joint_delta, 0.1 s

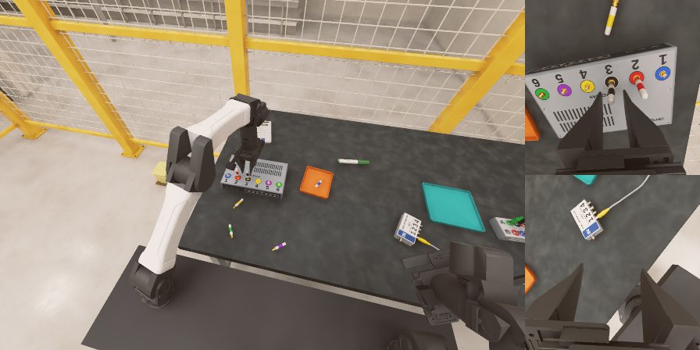R joints 3 -56 144 63 104 -116, 237 -370 184, 49 -21 -85, -81 -48 -35, 75. L joints 15 53 46 81 90 10, 484 180 95, 0 -1 -100, 8 100 -1, 27. Camera 27 17 699, 59 14 -79, 22 -98 0

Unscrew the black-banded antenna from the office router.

L520500503497500276500
